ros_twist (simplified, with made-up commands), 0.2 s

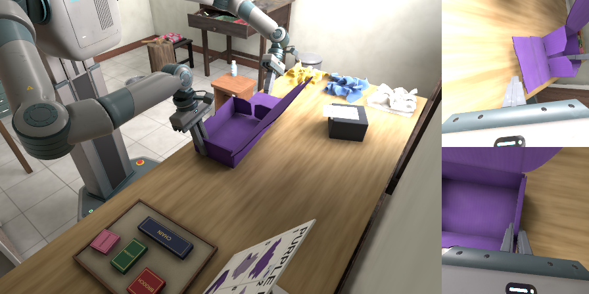R 583 -113 29, 23 7 -97, -18 -98 -12, 9. L 655 283 22, 4 -66 -75, -27 -73 63, 0. Base. Camera 952 -718 617, -35 69 -63, 90 43 -4

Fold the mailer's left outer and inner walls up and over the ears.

right_twist: {linear: {x: 0.000, y: 0.000, z: 0.000}, angular: {x: 0.00, y: 0.00, z: 0.00}}
right_gripper: {position: 0.000}
left_twist: {linear: {x: 0.000, y: -0.004, z: 0.002}, angular: {x: 0.00, y: 0.00, z: 0.00}}
left_gripper: {position: 0.004}
cmd_vel: {linear: {x: 0.000, y: 0.000}, angular: {z: 0.00}}
